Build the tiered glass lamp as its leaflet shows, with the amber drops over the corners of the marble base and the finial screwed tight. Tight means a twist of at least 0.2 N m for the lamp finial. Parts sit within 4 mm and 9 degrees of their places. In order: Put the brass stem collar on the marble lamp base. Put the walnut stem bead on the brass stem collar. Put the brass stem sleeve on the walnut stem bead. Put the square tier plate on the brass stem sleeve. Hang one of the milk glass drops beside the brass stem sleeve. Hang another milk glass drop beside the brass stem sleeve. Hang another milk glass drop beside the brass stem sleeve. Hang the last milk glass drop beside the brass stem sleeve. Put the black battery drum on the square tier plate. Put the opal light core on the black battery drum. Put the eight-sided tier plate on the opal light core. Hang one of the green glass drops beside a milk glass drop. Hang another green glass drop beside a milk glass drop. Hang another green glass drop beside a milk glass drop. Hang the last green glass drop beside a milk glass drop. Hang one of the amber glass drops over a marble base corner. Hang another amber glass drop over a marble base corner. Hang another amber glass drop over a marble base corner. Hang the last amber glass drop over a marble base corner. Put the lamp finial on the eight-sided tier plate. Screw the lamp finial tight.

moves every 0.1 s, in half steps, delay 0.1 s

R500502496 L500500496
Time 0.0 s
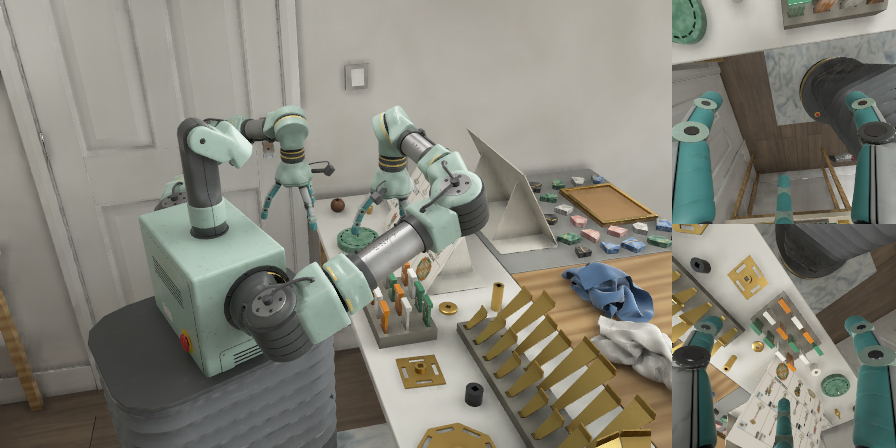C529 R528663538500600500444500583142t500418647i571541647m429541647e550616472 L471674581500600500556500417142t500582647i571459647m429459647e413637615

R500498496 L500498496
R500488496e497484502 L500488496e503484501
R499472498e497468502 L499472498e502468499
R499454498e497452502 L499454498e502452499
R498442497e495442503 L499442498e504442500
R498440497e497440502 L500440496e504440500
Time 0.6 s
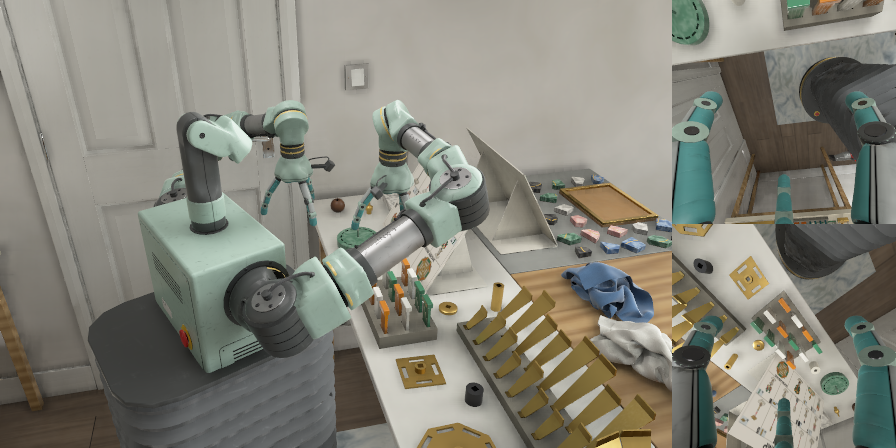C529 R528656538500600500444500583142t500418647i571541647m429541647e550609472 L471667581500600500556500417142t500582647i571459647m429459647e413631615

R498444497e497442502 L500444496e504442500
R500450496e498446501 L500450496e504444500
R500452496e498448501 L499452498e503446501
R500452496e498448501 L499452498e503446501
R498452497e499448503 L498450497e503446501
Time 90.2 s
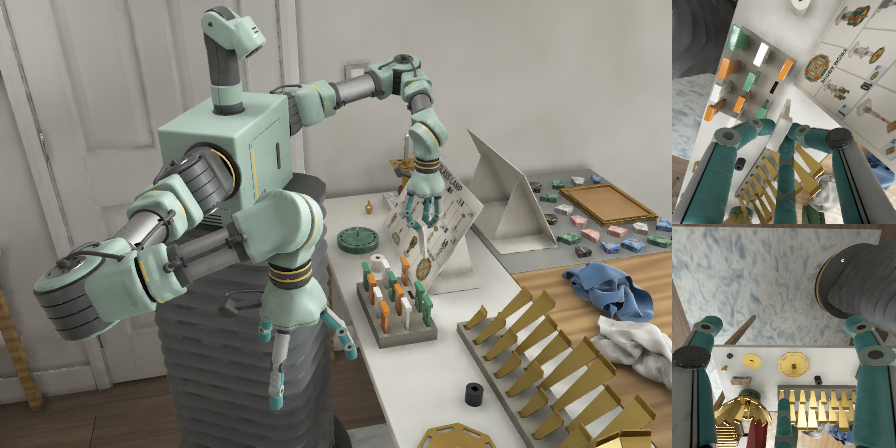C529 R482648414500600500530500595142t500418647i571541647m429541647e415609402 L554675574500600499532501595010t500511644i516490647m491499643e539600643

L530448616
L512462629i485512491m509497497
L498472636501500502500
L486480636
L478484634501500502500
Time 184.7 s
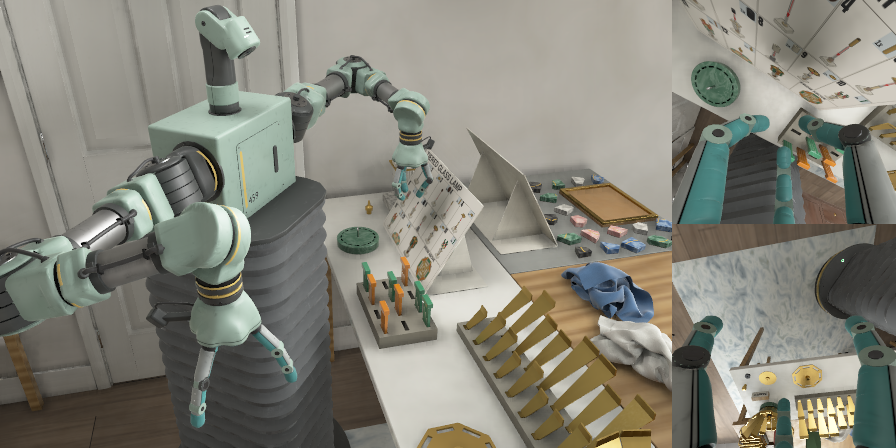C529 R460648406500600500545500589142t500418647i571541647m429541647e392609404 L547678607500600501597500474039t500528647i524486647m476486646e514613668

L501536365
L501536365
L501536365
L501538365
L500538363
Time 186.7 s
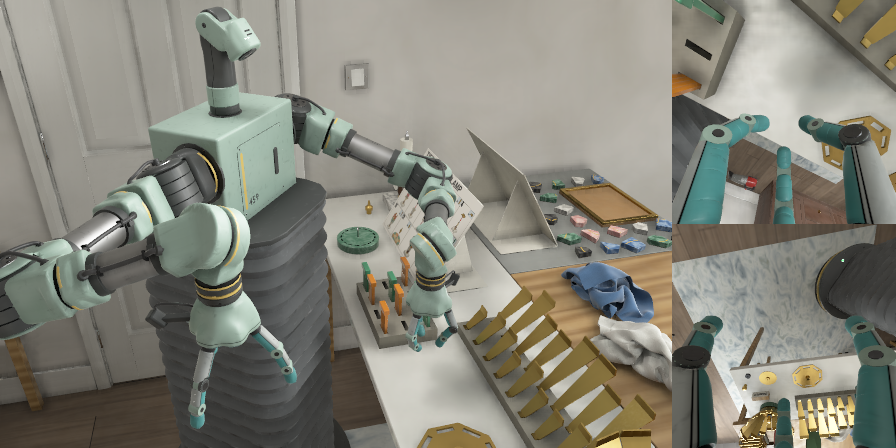C529 R460648405500600500545500589142t500418647i571541647m429541647e392610404 L545711491499600501597501474039t500528647i524486647m476486646e550647561

L500510448
L500506477
hold
hold
hold
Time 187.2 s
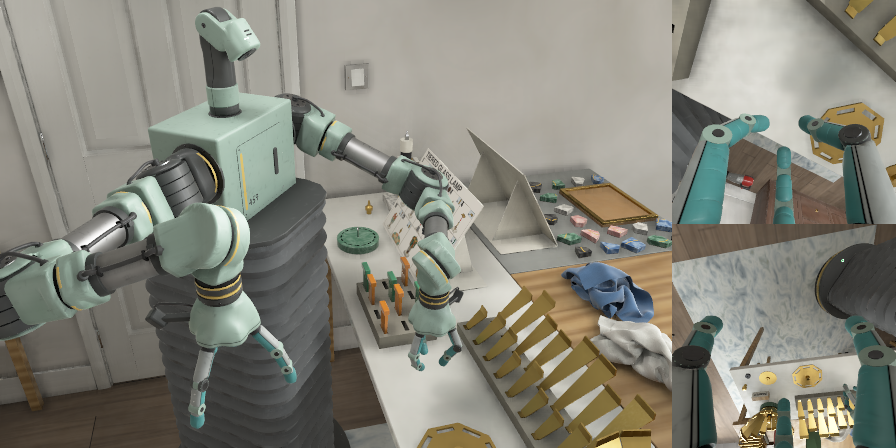C529 R460648405500600500545500589142t500418647i571541647m429541647e392610404 L545712484500600500597500474039t500528647i524486647m476486646e547647554

hold
hold
L500500504
L501502506
hold
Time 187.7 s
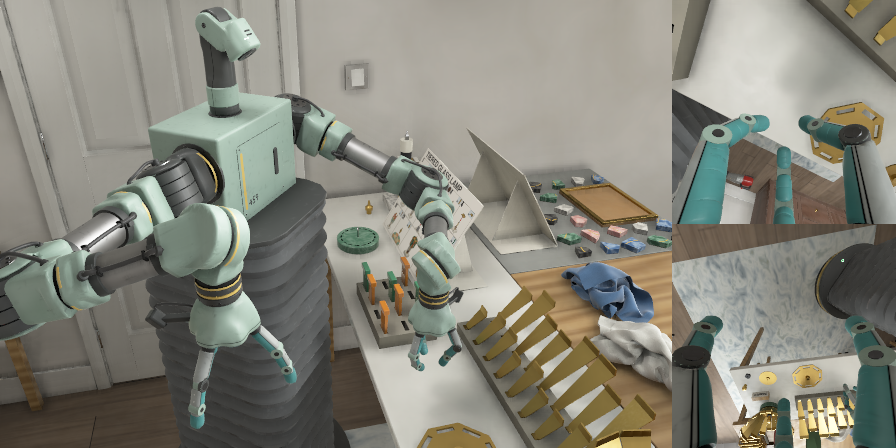C529 R460648405500600500545500589142t500418647i571541647m429541647e392610404 L545712484500600500597500474039t500528647i524486647m476486646e547647555

hold
L500500504
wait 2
B502498500
B508491500
L498502501 B517480500
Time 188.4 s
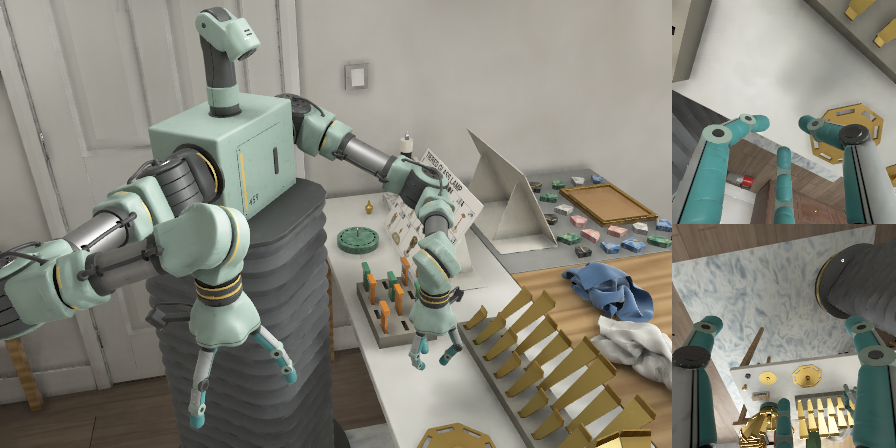C529 R460648405500600500545500589142t500418647i571541647m429541647e392610403 L545712484500600500597500474039t500528647i524486647m476486646e548647553

B527469500
B535460500
B540455500
B540454501
L498500504 B537457501
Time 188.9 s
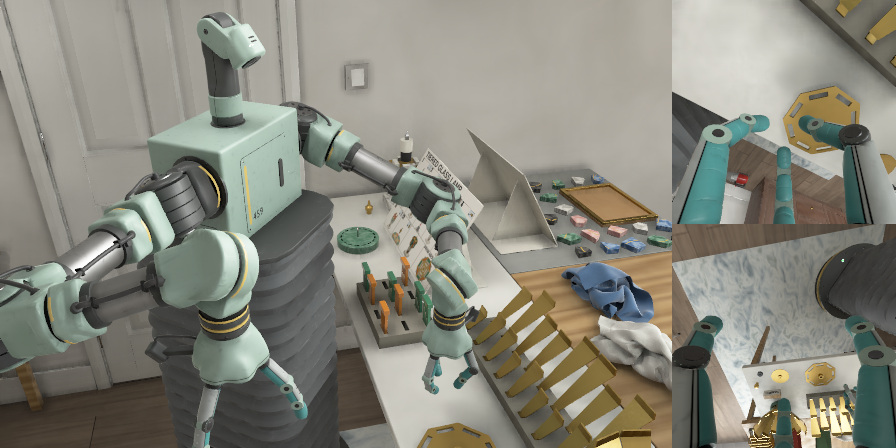C529 R466649381500600500545500589142t500418647i571541647m429541647e399610378 L552712460500600500597500474039t500528647i524486647m476486646e554647528

B531464500
B523474500
B513486500
hold
hold
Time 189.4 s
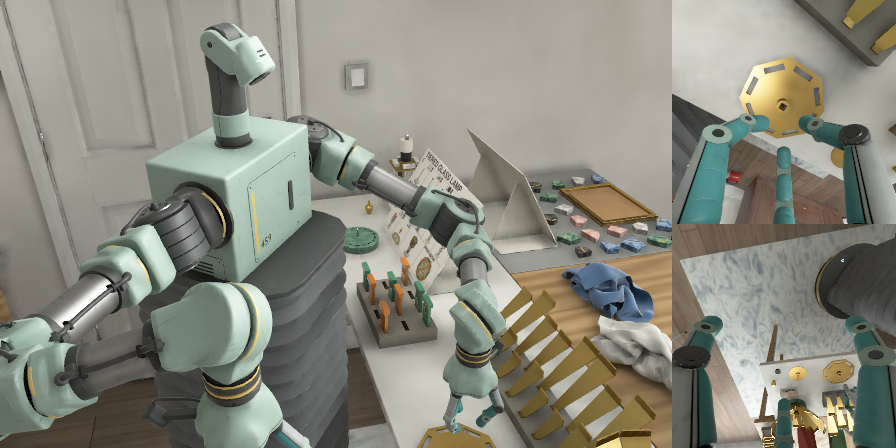C529 R471649363500600500545499589142t500418647i571541647m429541647e403609363 L556712443500600501597500474039t500528647i524486647m476486646e559647515

hold
hold
hold
hold
hold
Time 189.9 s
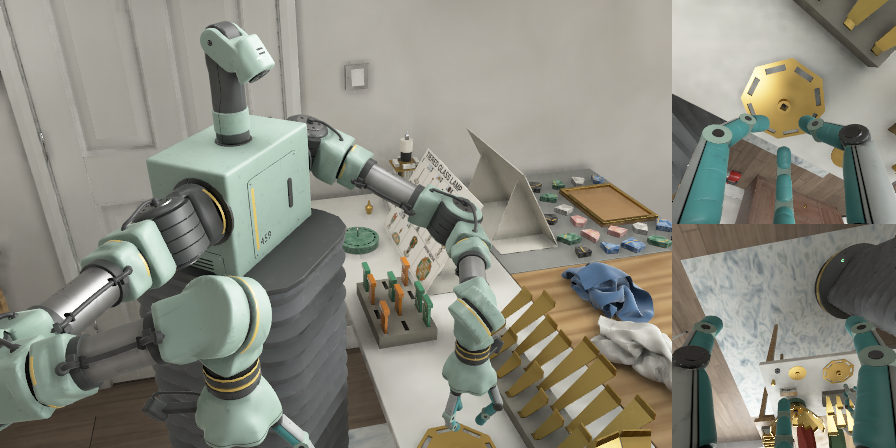C529 R471648364500600500545500589142t500418647i571541647m429541647e403610363 L556712443500600500597500474039t500528647i524486647m476486646e558647514

hold
hold
hold
hold
hold
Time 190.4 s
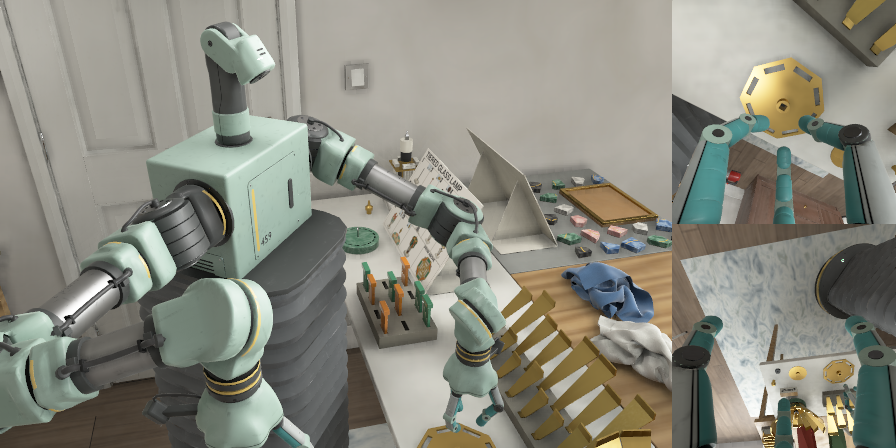C529 R471648364500600500545500589142t500418647i571541647m429541647e403610363 L556712444500600500597500474039t500528647i524486647m476486646e558647514

L498520501
L497540502
L492568503
L492584503e478534488
L494594501e475538487
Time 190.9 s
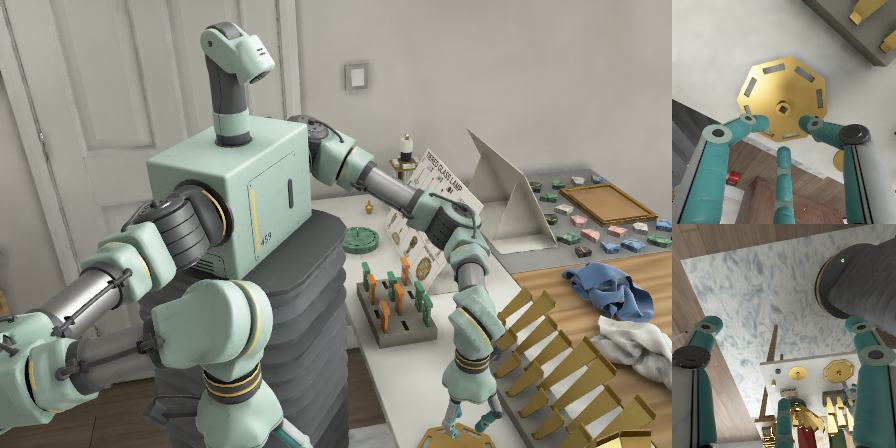C529 R471648364500600500545500589142t500418647i571541647m429541647e403610363 L555719443500600500597500474039t500528647i524486647m476486646e556652513

L496590500499498498500t500496500i496502500m503502500e474536485
L497574502t500495500m504502500
L497550502t500495500i496502500m504502500
L499526503t500495500i496503500m504502500
L499512503t500495500i496503500m504502500
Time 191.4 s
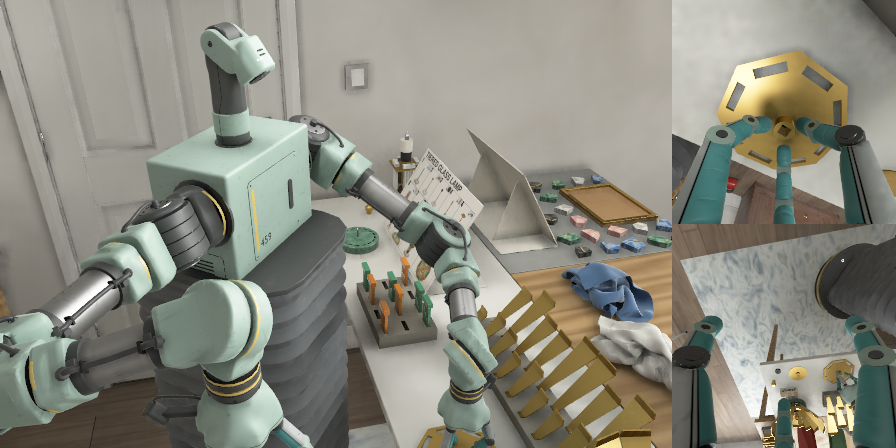C529 R471648364500600500545500589142t500418647i571541647m429541647e403610363 L555735443500600500597500475031t500523647i520488647m479488646e551659511

Lt500495500i495503500m504502500
Lt500500499i495502500m504503500
Lt500501499i499500499m504503500
Li500500499m504503500
Lt500494498i492505496m506503497
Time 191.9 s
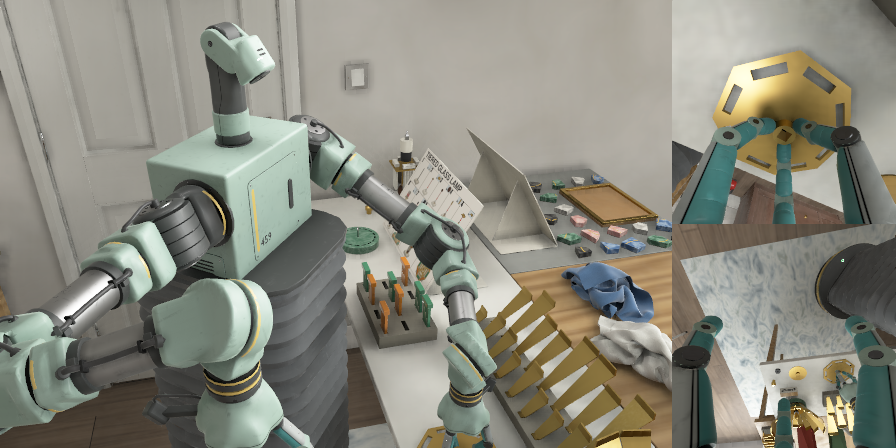C529 R471648364500600500545500589142t500418647i571541647m429541647e403610363 L555736443500600500597500475023t500521646i518490647m484491647e551659511

Lt500484493i480512489m517509490
Lt500477489i471517482m525514483
L499496503m524514483
L499478503i473516482
L500452504
L503418512498502501500i474517482
L505394527t500478488i473518480m526514481
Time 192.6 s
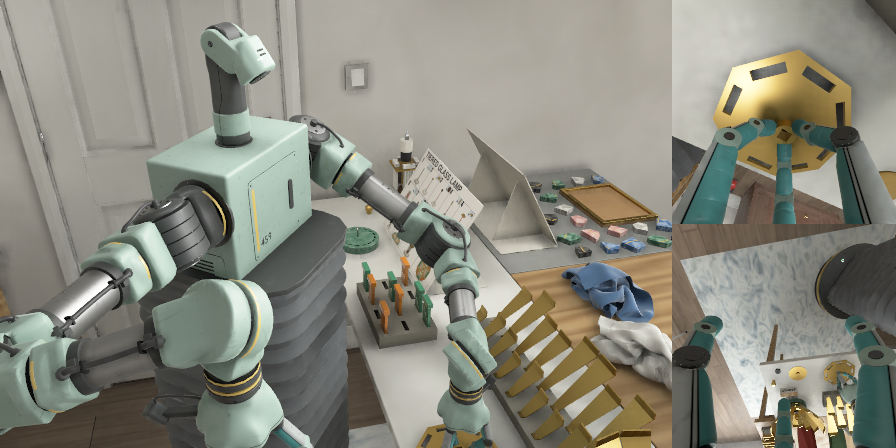C529 R471648364500600500545500589142t500418647i571541647m429541647e403610363 L555732443500600500597500475019t500518646i515490646m486492646e554655513

L514384553500504500500t500476486i470520476m529516478
L519388575500504500500t500473484i467521473m532517475
L524402596501504502500t500472483i465522471m532518473
L527414608501504502500
L528426617501504502500
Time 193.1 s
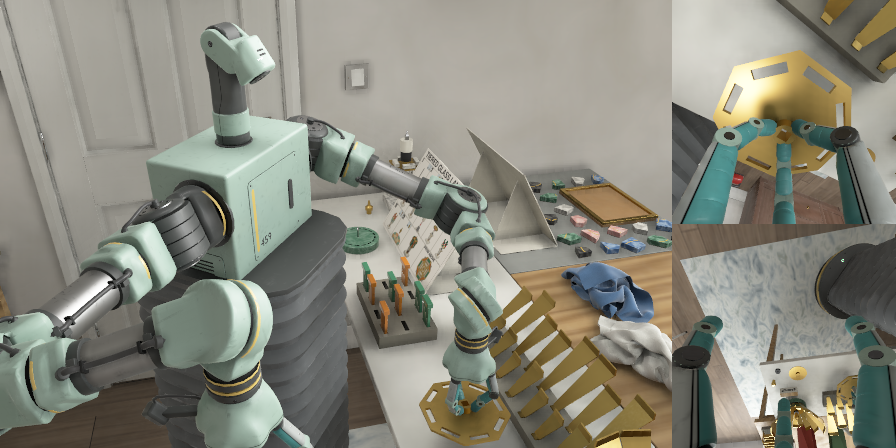C529 R471648364500600500545500589142t500418647i571541647m429541647e403610363 L559709456500600500596500472018t500518646i515491646m486492645e565641529

L529434621500504500500
L529440626500504500500
L530446627500504500500
L528448628500506500500
L527450630
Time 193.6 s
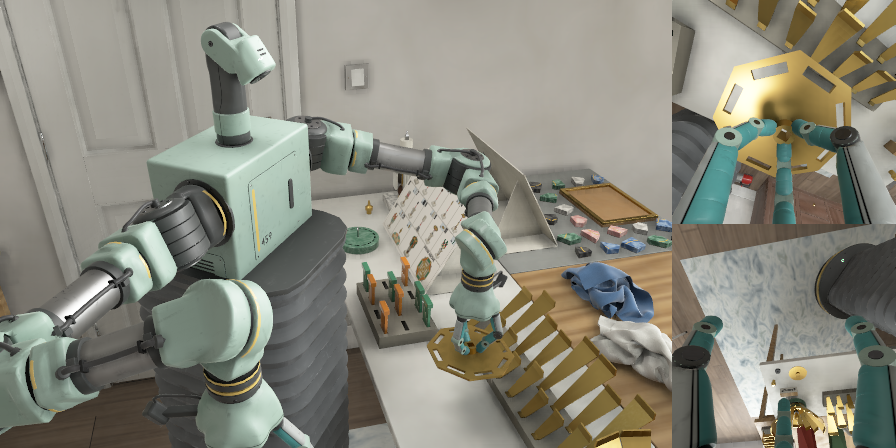C529 R471648364500600500545500589142t500418647i571541647m429541647e402610363 L566694485500600499595499469018t500518646i515491646m486492645e569631556

L527450630501504502500
L527450630501504502500
L527450630
L524448629502504499500i466523471
L523446627502504499500
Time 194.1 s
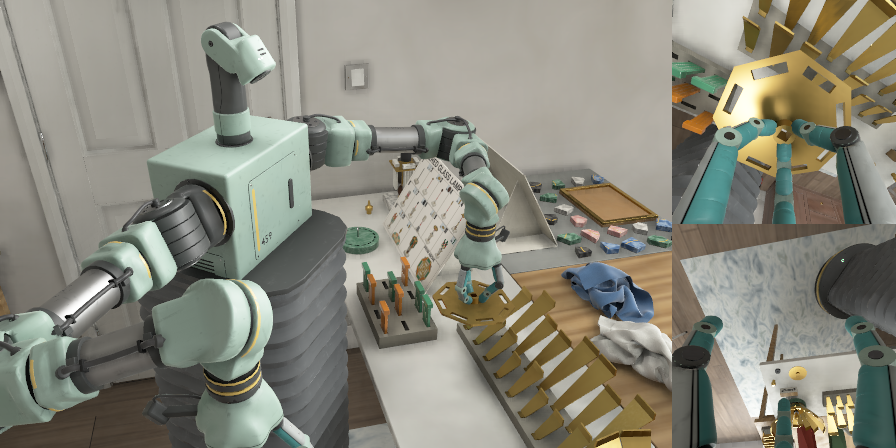C529 R471648364500600500545500589142t500418647i571541647m429541647e402610363 L571684510500600499594500466018t500518646i515491646m486492645e563622583

L523442627502506499500
L522440626
L522436623501504502500
L521434621501504502500
L524436622500504500500
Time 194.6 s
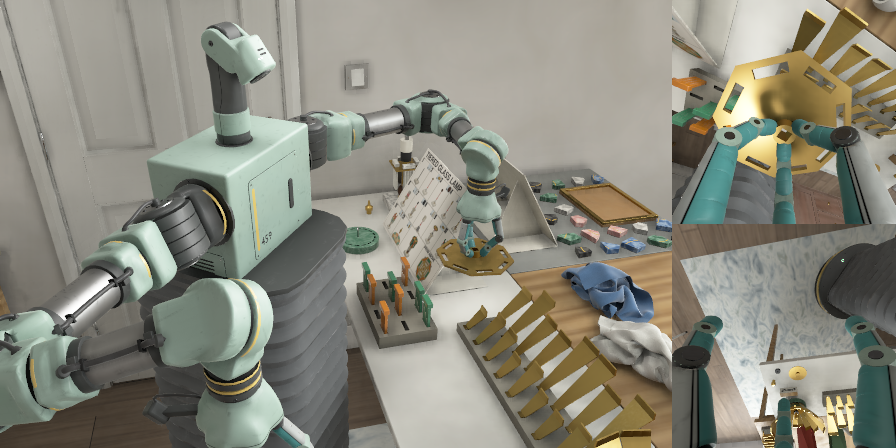C529 R471648364500600500545500589142t500418647i571541647m429541647e403610363 L576671536500600500593500463018t500518646i515491646m487492645e551614604

L528442624500504500500
L530452627500504500500
L532466631500504500500
L532476634502504499500
L530486635502504499500
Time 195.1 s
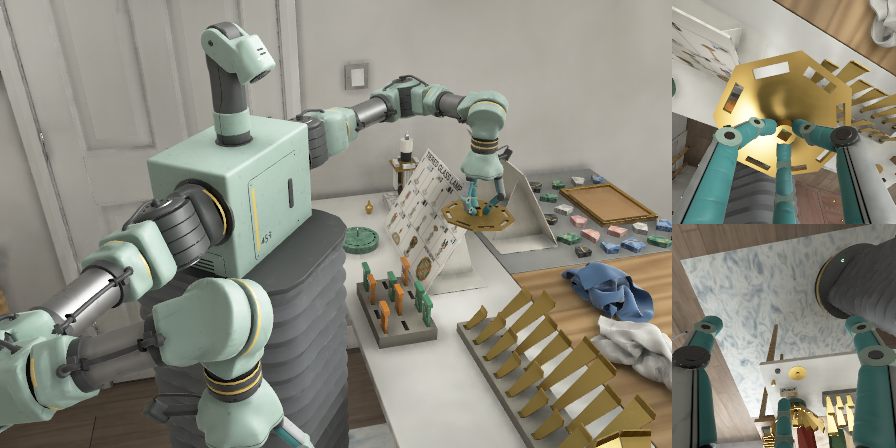C529 R471648364500600500545500589142t500418647i571541647m429541647e403610363 L583661563500600499592500461018t500518646i515491646m487492645e537612618

L528492636502504499500
L525498635
L523500632502504499500
L517500614
L512500591
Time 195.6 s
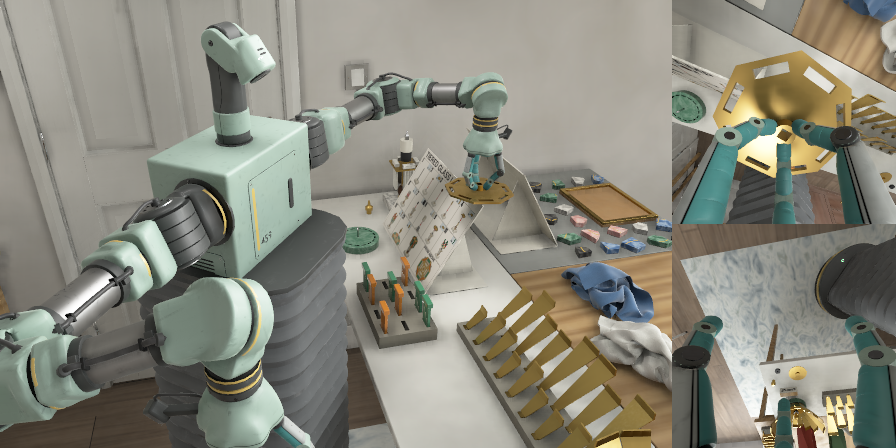C529 R471648365500600500545500589142t500418647i571541647m429541647e403610363 L589659592500600499591500458018t500518646i515491646m487492645e527613625

L506500555
hold
L499500506t501471482i466523470m531518474
R497502499
hold
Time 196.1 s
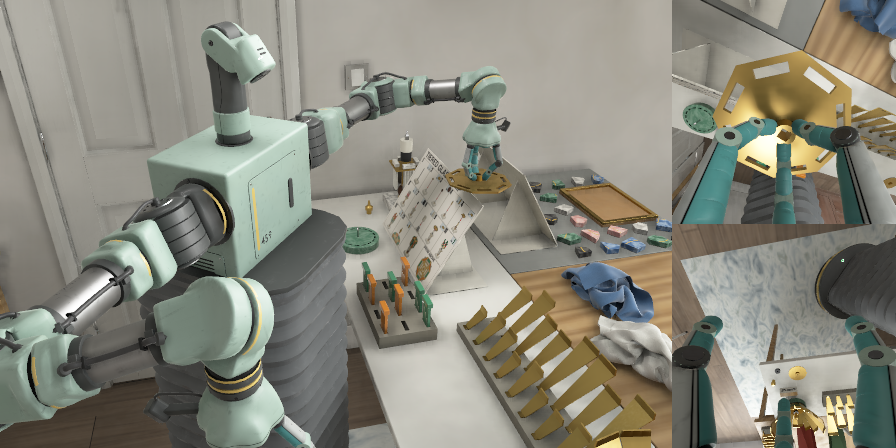C529 R471648365500600500545500589142t500418647i571541647m429541647e403610363 L591660601500600500591500458018t500518646i516491646m487492645e526614626

hold
hold
L496500498
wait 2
L496500498
hold
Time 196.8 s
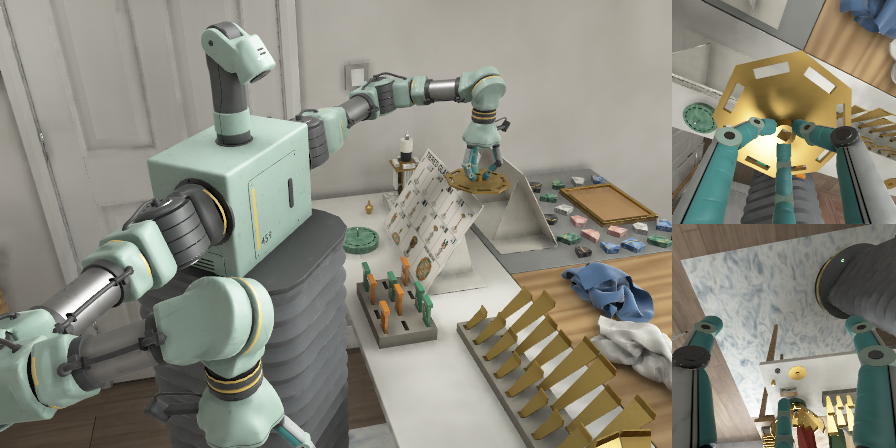C529 R471648365500600500545500589142t500418647i571541647m429541647e403610363 L591660601500600500591500458018t500518646i516491646m487492645e526614626

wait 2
B498503501
Lt501471482m531518475 B493510505
B486521510
B478532516
B472542521
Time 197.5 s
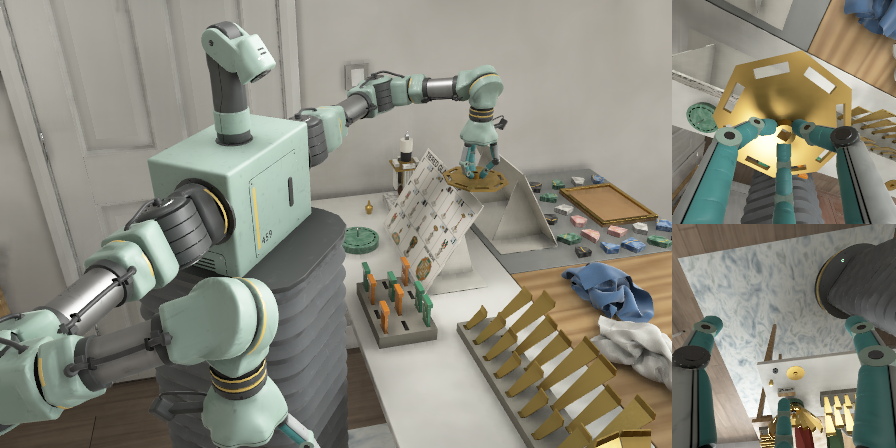C529 R472649369500600501543499590142t500418647i571541647m429541647e405610371 L588659608500600501591500459018t500518646i516491646m487492645e521614637

B466549525
B463553526
B461555527
L499496494500500500500 B462554527
B465551526
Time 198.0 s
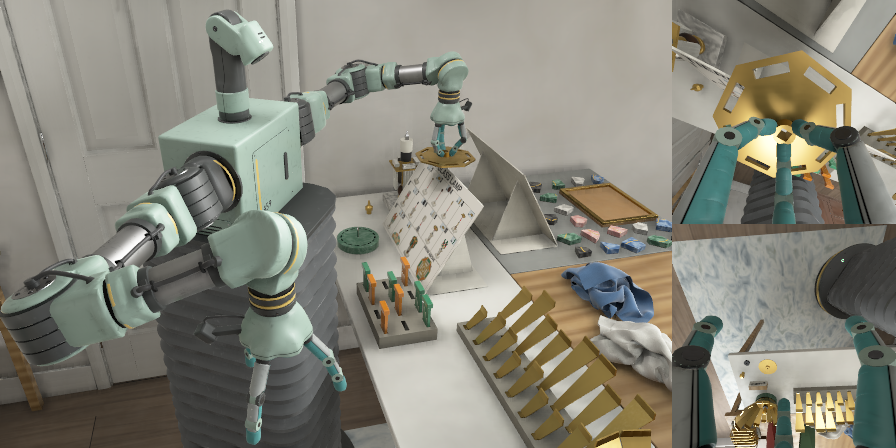C529 R479648406500600500535500594142t500418647i571541647m429541647e412610399 L573660654500600500595500468018t500518646i516491646m487492645e503614675

B469544523
Lt501471482m530518476 B475537519
B481527513
B489516508
hold
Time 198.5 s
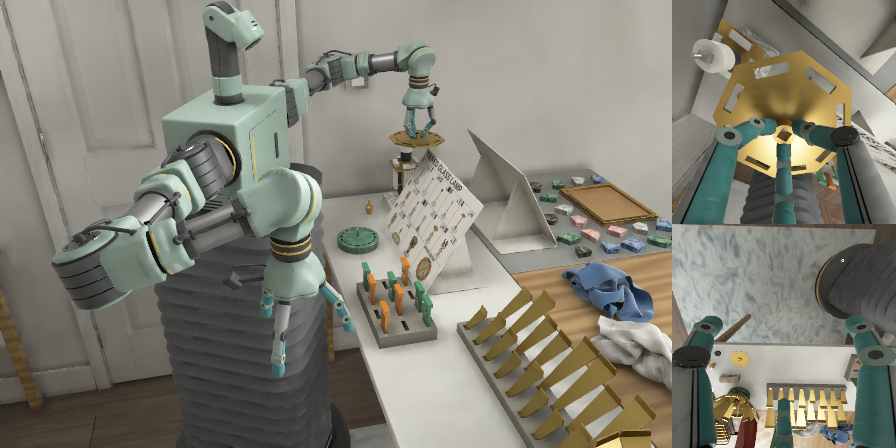C529 R482648432500600500529500596142t500418647i571541647m429541647e415610418 L559660685500600499597500474018t500518646i516491646m487492645e490613698

hold
hold
hold
hold
hold
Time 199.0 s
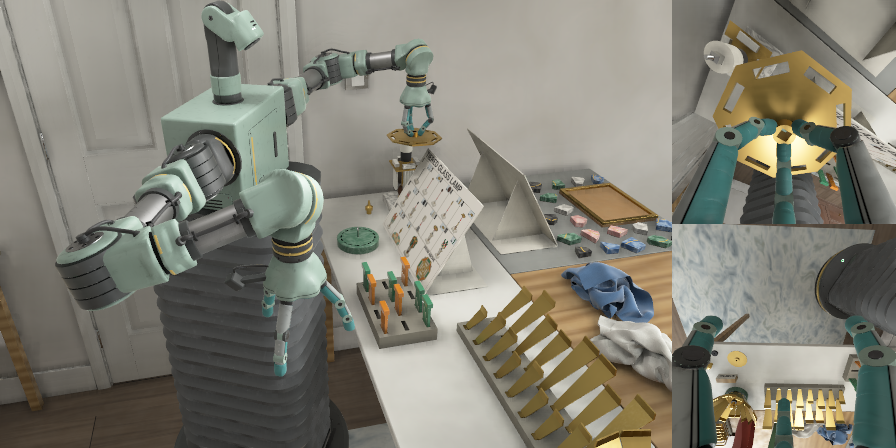C529 R482649430500600500529500596142t500418647i571541647m429541647e415610418 L559659684500600500597500474018t500518646i516491646m487492645e490613698

hold
hold
hold
L499498494
hold
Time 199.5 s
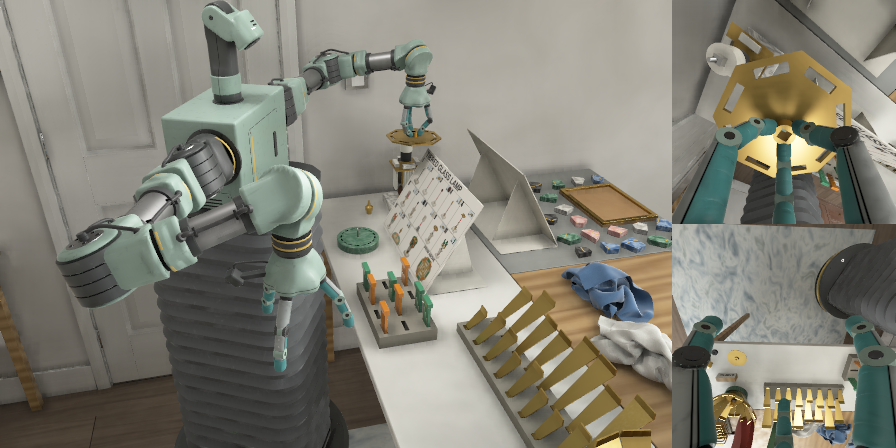C529 R482648432500600500529500596142t500418647i571541647m429541647e415610418 L558660686500600500597500475018t500518646i516491646m487492645e490614698

hold
L494484513502500499500t501471481i465524469m530517477
L492470529503498498500
L490458549504498495500
L489462561504498495500t501471482i466523470
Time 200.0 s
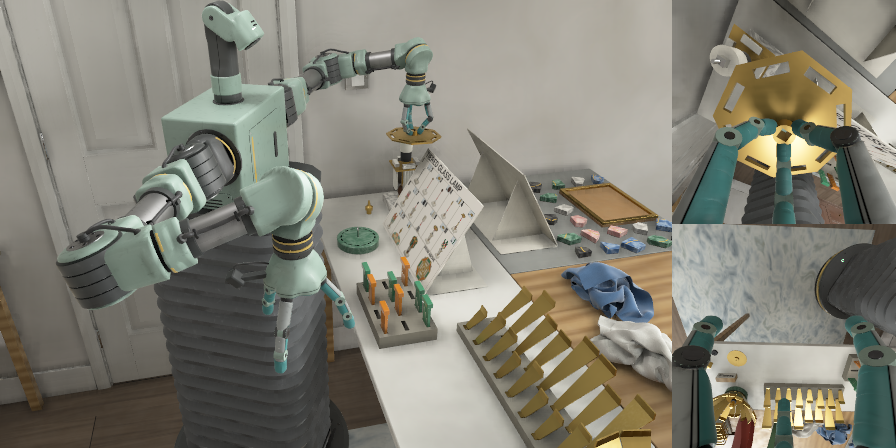C529 R482648431500600500529500596142t500418647i571541647m429541647e415610418 L558657688501600501597500475018t500518645i516491646m487492645e489613699

L486478575505498497500
L487498586505498497500
L488524590
L489544587
L492550574
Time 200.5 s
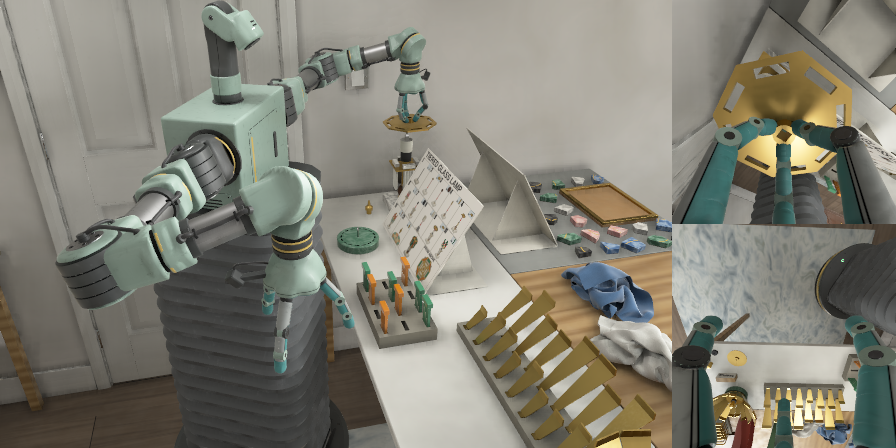C529 R482648431500600500529500596142t500418647i571541647m429541647e415610418 L556655705503600503597498476018t500518646i516491646m487492645e485614700

L494546555502500499500
L499528532
hold
L498502501t501472482m529518477
L496498498502500499500
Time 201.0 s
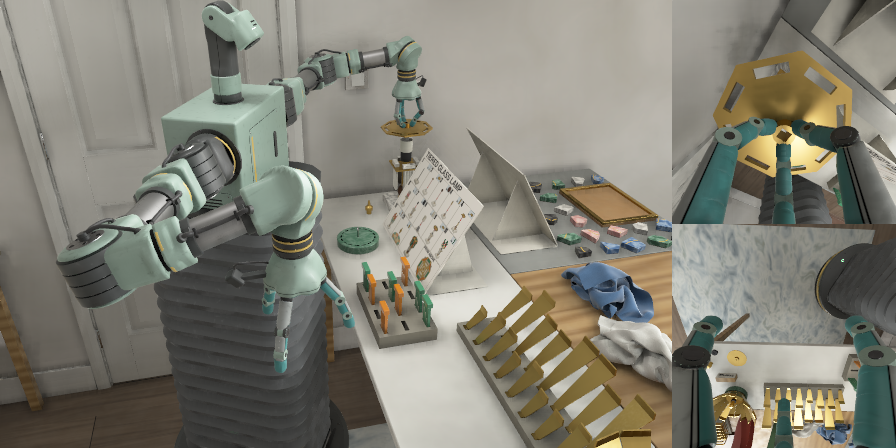C529 R482648431500600500529500596142t500418647i571541647m429541647e415610418 L556663715503600504597498476018t500518646i516491646m487492645e485614700

Lt501472482m529518478
Lt501471482
L497500499t501471482
L499504498t501472482
L498510497t501472482
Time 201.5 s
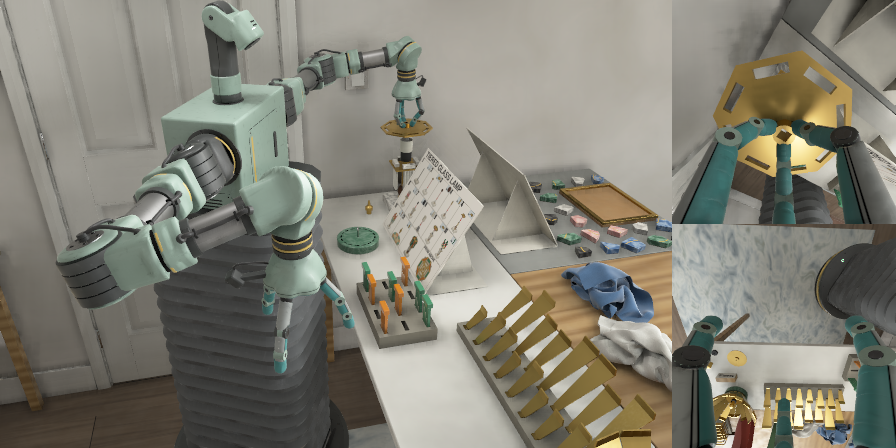C529 R482648431500600500529500596142t500418647i571541647m429541647e415610418 L555663715503600504597498476018t500518646i515491646m486492645e485614700

L498512497t501472482i466524469
L496512498t501472482
L496512498t501472482
L496514498t501472482i466524470
L496514498t501472482
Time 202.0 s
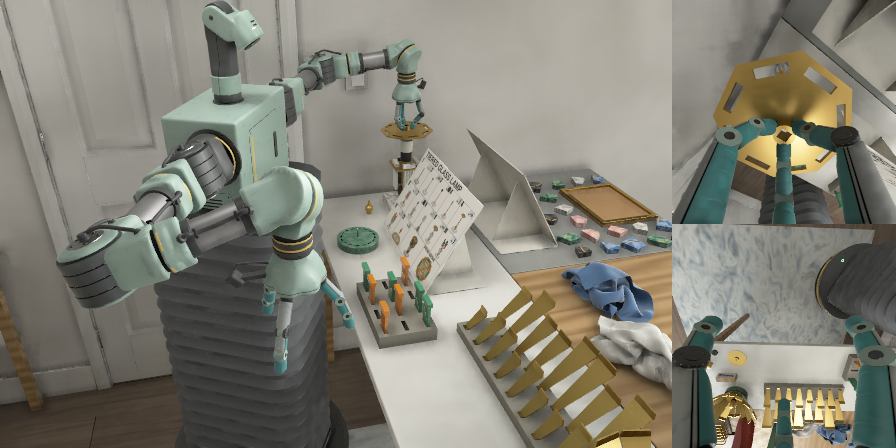C529 R482648431500600500529500596142t500418647i571541647m429541647e415610418 L556665715503600504597498476018t500518645i516491646m486492645e484614700

L496514498t501472482m529517478
L497512499t501472482
L499512498t501472482
L497512499t501472482
L496514498t501472482m528518478
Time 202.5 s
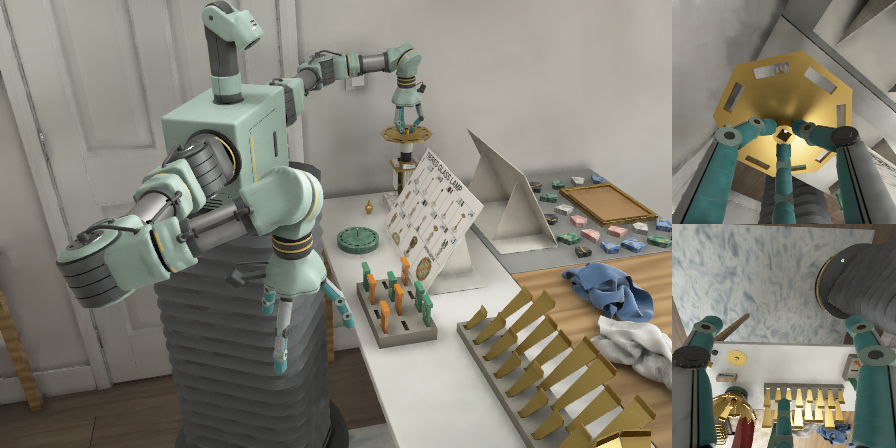C529 R482648431500600500529500596142t500418647i571541647m429541647e415610418 L556668715503600504597498476018t500518645i516491646m486492645e484615700

L496514498t501472482
L496512498t501471482i465524469
L496508498t501471482m528517478
Lt501471482
Lt501471482
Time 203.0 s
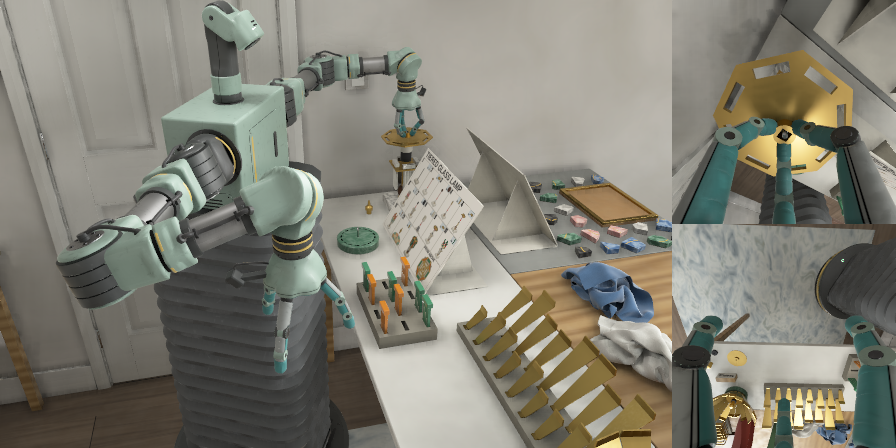C529 R482648431500600500529500596142t500418647i571541647m429541647e415610418 L556671715503600504597498476018t500518646i516492646m486492645e484615700

Lt501471482
Lt501471482
L494502499t501478488i472519479m522513485
L494506499t500492497i490507495m508505496
L493508500t500501500i501500500m499500500
L493508500t500502500i502499500m498499500
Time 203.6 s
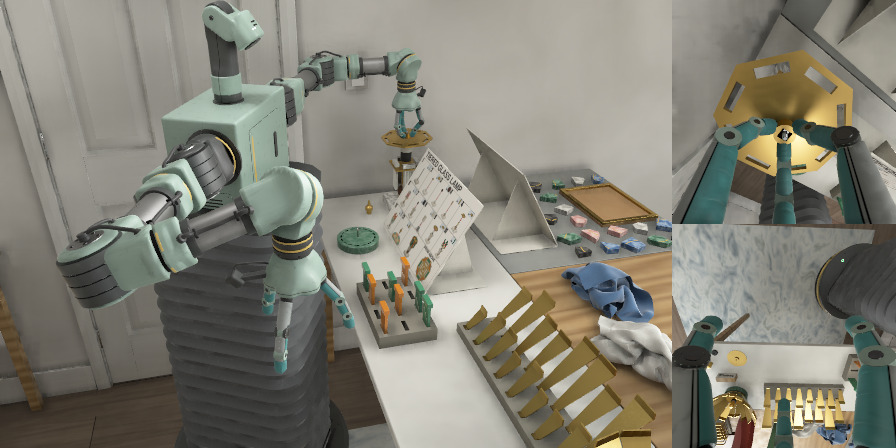C529 R482648431500600500529500596142t500418647i571541647m429541647e415610418 L556672715503600504597498476021t500520646i517491647m486492646e484615700

L494502499t500502500i502498500m497498500
L497496499t500502499i502498500m497498500
L497492499
Lt500501499
hold
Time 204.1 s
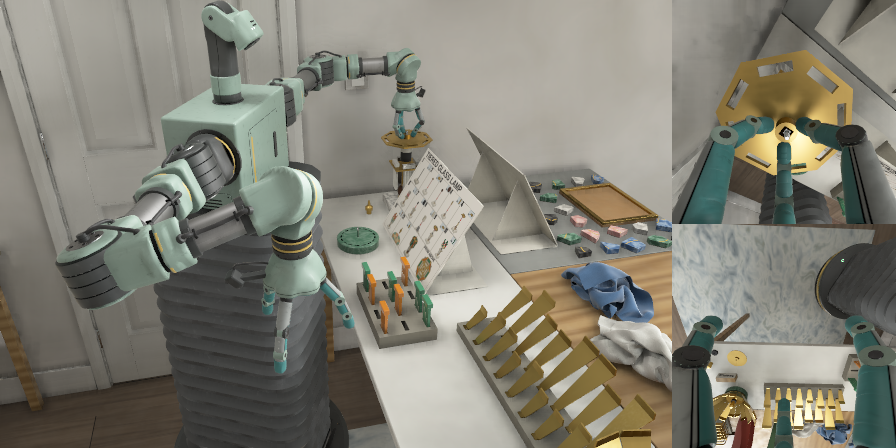C529 R482648431500600500529500596142t500418647i571541647m429541647e415610418 L555671715503600504597498476028t500524646i520489647m482490646e484615700

hold
L499500498500500500500
Lt500499500i502499499m498499500
Lm497498501
L496496498t500499501i500499500m498499501
L496480498t500499500i495502499m503502499
L495460496t500500501i499500500m500499500
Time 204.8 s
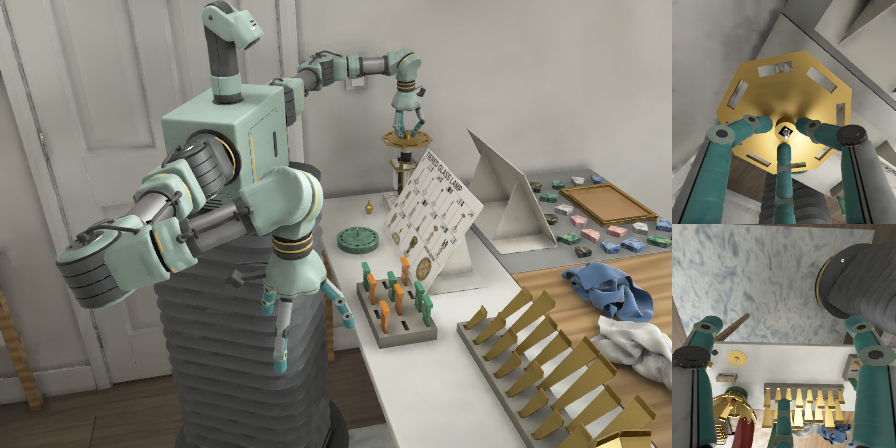C529 R482648431500600500529500596142t500418647i571541647m429541647e415610418 L555671715503600504597498476031t500524646i521488646m480489646e484615700

L494448487500498500500m499499500
L491450470500496500500m498499501
L488460439500492500500
L482474407498490501500
Re503498498 L481492382498490501500e492508503
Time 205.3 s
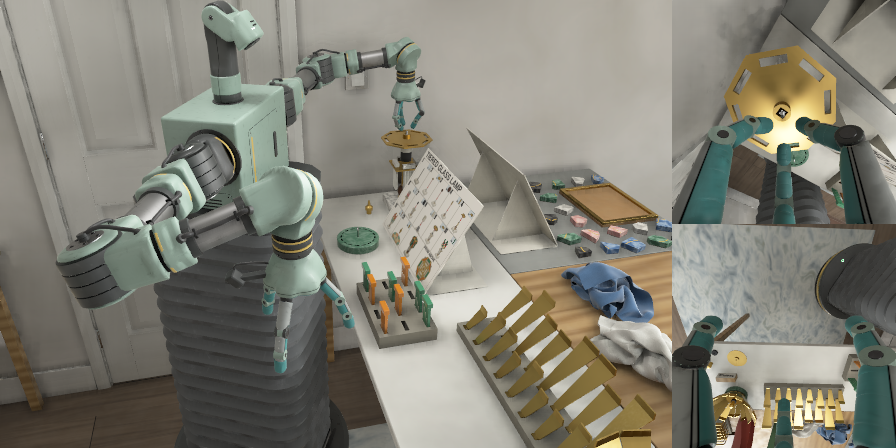C529 R482648431500600500529500596142t500418647i571541647m429541647e415610418 L554661709503600504598498479030t500524647i520489646m480488647e482614701

L479506372498488501500
L481520368498488501500
L481528368498488501500
L483534367497488502500
L484538369497488502500
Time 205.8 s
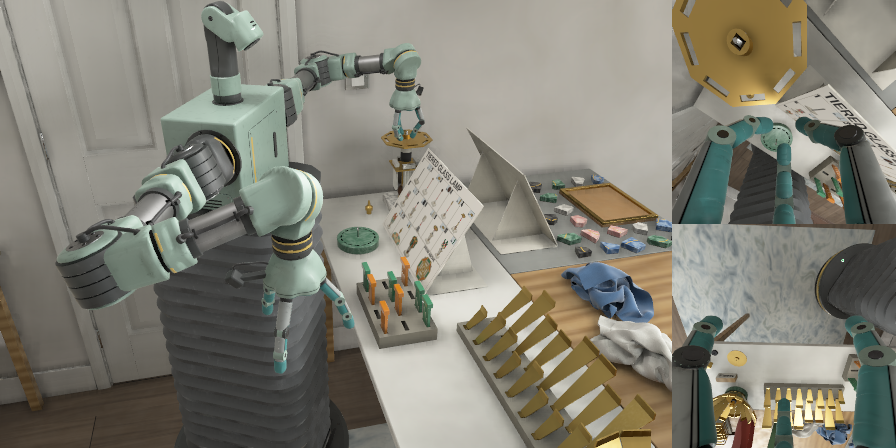C529 R482648431500600500529500596142t500418647i571541647m429541647e416610418 L551664682502600504599498487031t500524647i520489646m480488647e483615700

L484540369497486502500
L485544370498486501500
L485544370498486501500
L485546370497488499500
Re501498502 L486544372496488500500e575494465
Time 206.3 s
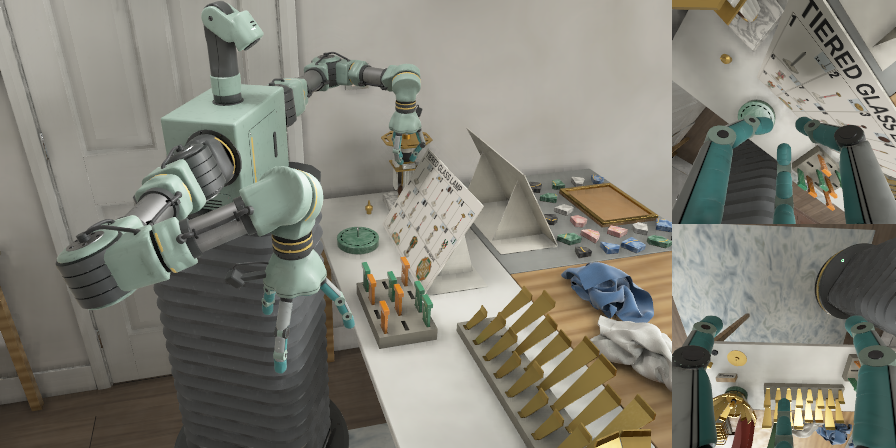C529 R482648431500600500529500596142t500418647i571541647m429541647e416610418 L548672654501600504600499497031t500524647i520489646m480488647e495615696

L483544371496488500500
L484542373497486499500
L482544372498486501500
L479544372498488501500
L479542372497488499500
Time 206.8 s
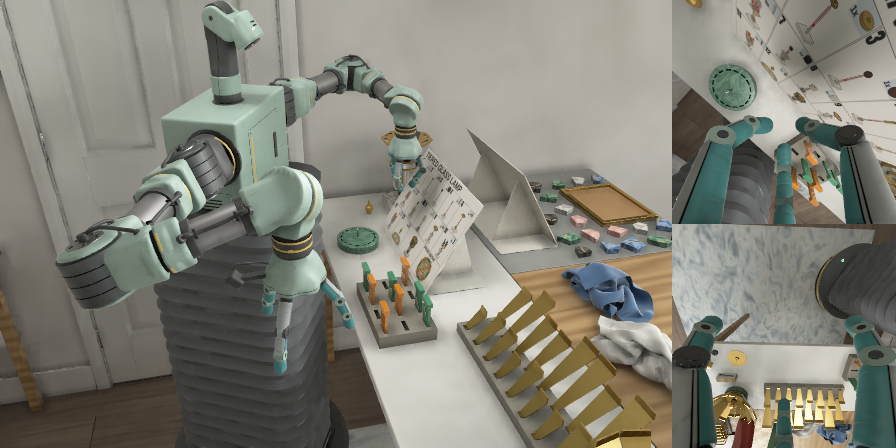C529 R482648431500600500529500596142t500418647i571541647m429541647e415610418 L545682627500600502600500506031t500524647i520489646m480488647e514616685

L476540371497488499500
L474538372497486499500e592522405
L472538372497486499500e587526398
L470538373497488499500
L465536373497488499500
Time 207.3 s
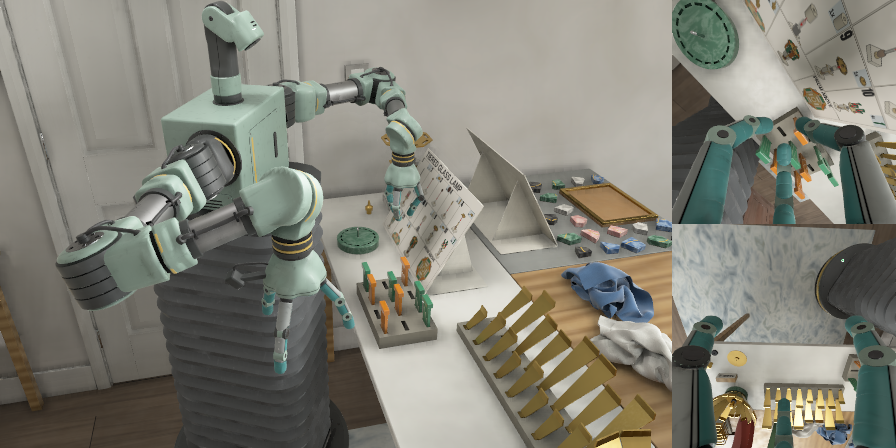C529 R482648431500600500529500596142t500418647i571541647m429541647e415610418 L540690599500600501599499516031t500524647i520489646m480488647e533622665

L464538374498490501500
L461540378
L461540385
L462536401
L467530424497500499500
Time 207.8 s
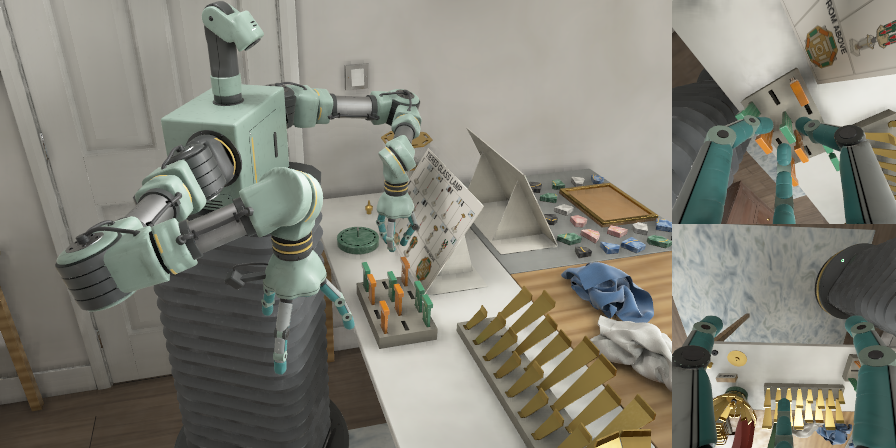C529 R482648431500600500529500596142t500418647i571541647m429541647e415610418 L533698573500600501598500521031t500524647i520489646m480488647e544632639

L479520454
hold
hold
hold
hold
